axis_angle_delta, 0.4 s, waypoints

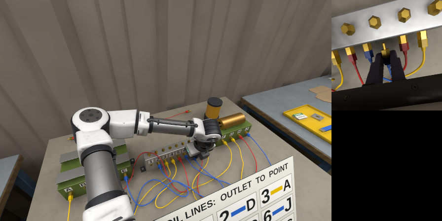R 585 -304 52, 25 0 -97, 0 -100 0, 14. Base. Camera 250 -32 629, 74 -30 -61, -37 -93 0

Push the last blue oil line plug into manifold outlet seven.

position: 1.4 -0.2 0.0; rotation: -0.91 0.41 0.07 0.3; gripper: 0.0
base: 0.0 0.0 0.0
